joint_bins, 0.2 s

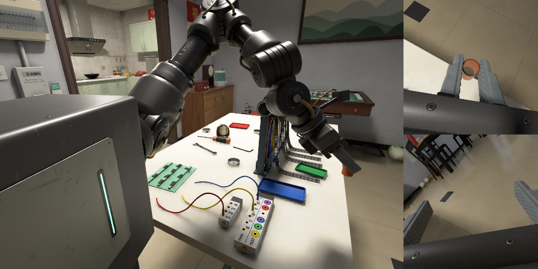R joints 12 7 42 31 -74 6 158, 521 -268 461, 85 52 -7, 46 -80 -38, 110. L joints -21 134 16 136 -37 -25 -19, 521 384 941, 73 5 -69, 6 -100 -1, 21. Torso joints 550. Base. Camera 312 -88 1166, -26 90 -35, 96 27 -2

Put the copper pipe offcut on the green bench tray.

131 132 123 116 129 133 124 255 125 131 130 126 129 128 130 0 128 129 128 128
